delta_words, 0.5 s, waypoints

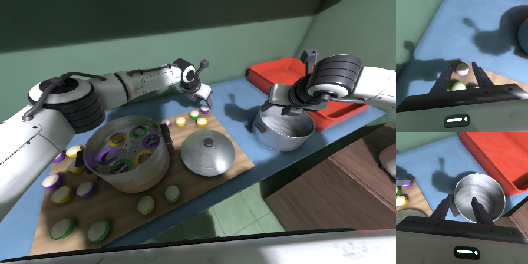R 286 327 383, 16 79 59, 97 0 -26, 62. L 35 419 541, 32 84 44, 81 0 -58, 62. Base. Head -4 50. Camera 490, 0 77 64, 100 0 0

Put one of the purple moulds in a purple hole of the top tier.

R right 0 L down 32 tipaway 0 close 10 B500500500
